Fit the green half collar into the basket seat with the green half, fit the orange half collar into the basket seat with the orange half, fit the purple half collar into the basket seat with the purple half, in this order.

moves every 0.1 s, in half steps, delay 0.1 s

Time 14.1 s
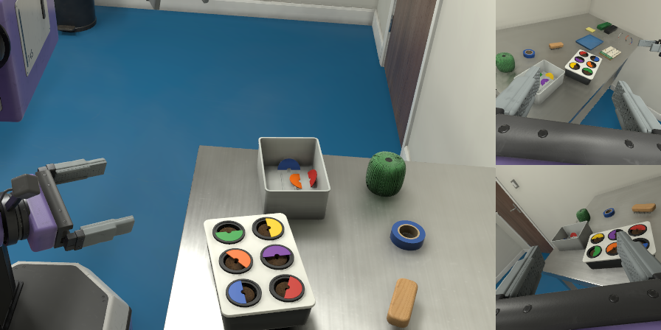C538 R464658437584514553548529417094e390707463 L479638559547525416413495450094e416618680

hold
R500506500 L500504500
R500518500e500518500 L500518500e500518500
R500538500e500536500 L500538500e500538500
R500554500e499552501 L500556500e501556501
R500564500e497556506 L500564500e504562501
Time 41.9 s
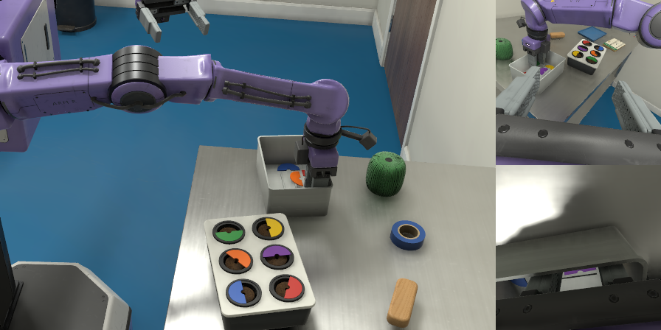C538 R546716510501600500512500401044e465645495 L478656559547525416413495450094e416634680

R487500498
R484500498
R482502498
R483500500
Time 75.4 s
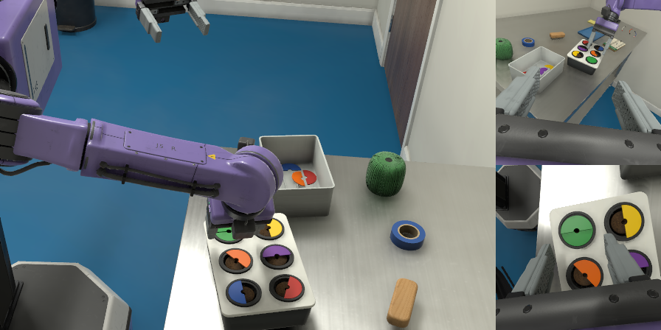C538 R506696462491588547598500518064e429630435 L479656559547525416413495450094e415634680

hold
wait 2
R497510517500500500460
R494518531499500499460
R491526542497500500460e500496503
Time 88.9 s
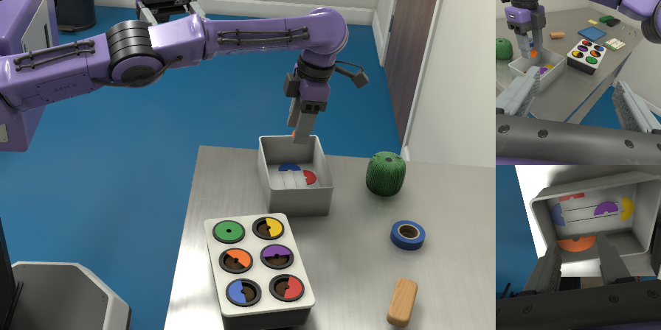C538 R536690525486599498514500401047e463638504 L479656559547525416413495450094e416634680

hold
hold
R492500477499496499500
R482500450497490494500e477418442
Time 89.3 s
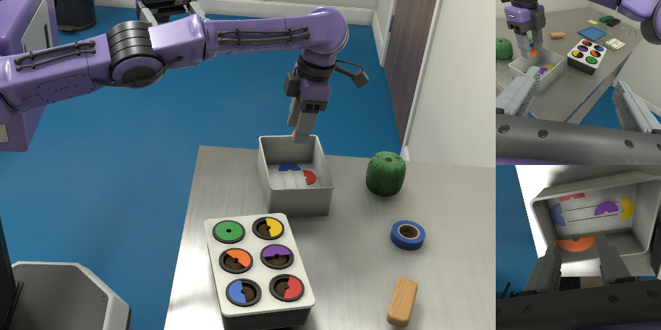C538 R536690525486599498514500401047e462638503 L479656559547525416413495450094e416634680

R467496412496480490500e457382405
R451494383496474487500e442380386
R442492363493468484500e428390375
R437494355493464484500e420412377
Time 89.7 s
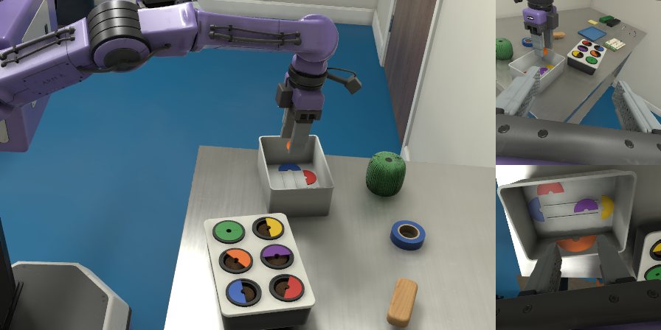C538 R532689513492599495523497403047e457623491 L479656559547525415413495450094e415634680

R437498352492462491500e425438392
R435502351490462501500
R437506349487462515500
R438508348485462528500
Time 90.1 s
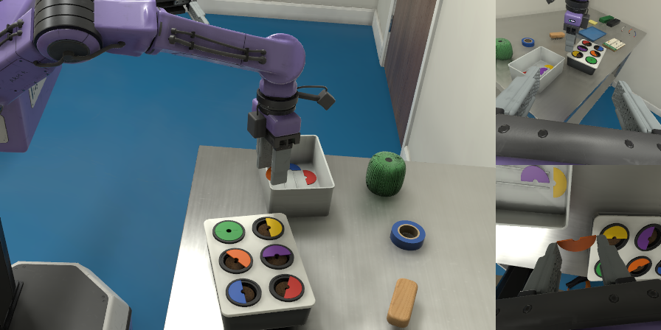C538 R521689488500599490543491410047e444610471 L478656559547525415413495450094e415634680

R440510346487460535500
R441512351490462538500
R449528373491468534500e500514477
R460542402493476527500
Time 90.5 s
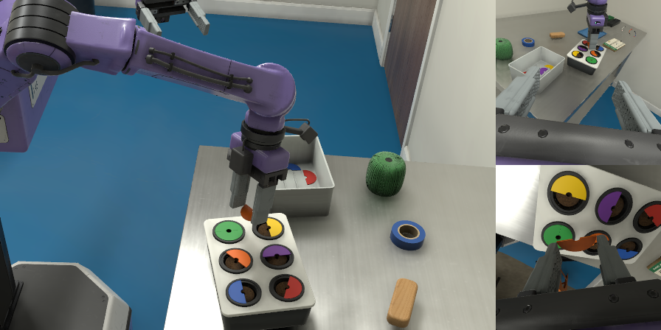C538 R511690462488598482564494424047e439610461 L479656559547525415413495450094e415634680

R477552442494486517500
R490548473
R497532491499498504500
R499516499
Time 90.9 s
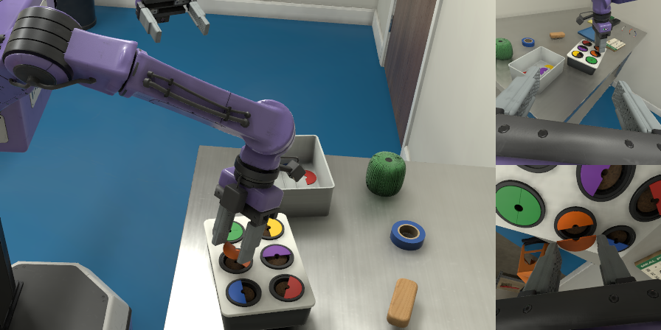C538 R506699449478595477573500431047e441614459 L479656559547525416413495450094e415634680

hold
hold
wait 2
R500504500
R497506500
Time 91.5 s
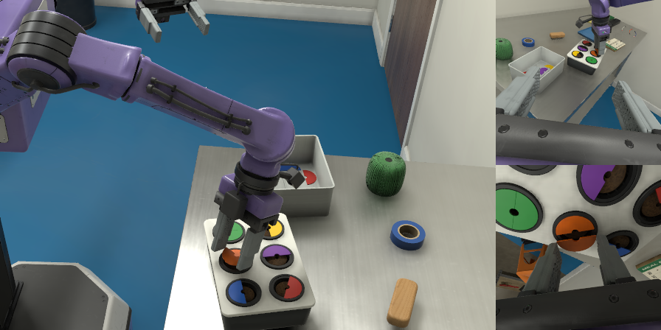C538 R506700449478595477573501431047e441614459 L479656559547525416413495450094e415634680

R497508500
R497508500
R500510500
R500510500
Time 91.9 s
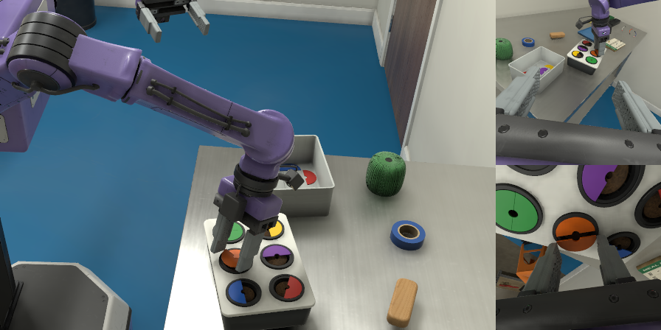C538 R505701449478595477573501431047e441615458 L479656559547525416413495450094e415634680

R500510500
R500510500
R500510500
R500500500
